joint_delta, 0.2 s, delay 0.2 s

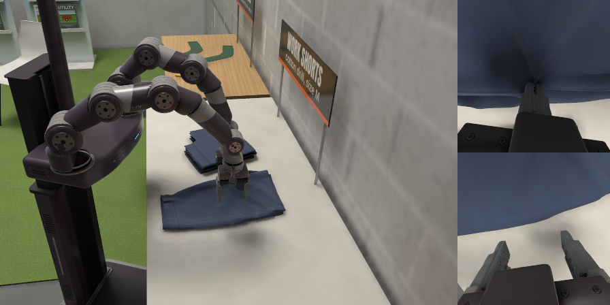R joints -23 54 17 65 0 42 -90, 526 7 932, 1 0 -100, 92 40 1, 80. L joints 9 42 53 64 0 22 -75, 448 248 828, -1 0 -100, -92 -40 1, 3. Torso joints 798. Base. Camera 780 -1119 1857, -20 82 -54, 97 25 2

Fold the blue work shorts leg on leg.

L503463501525498510499503 B500500500
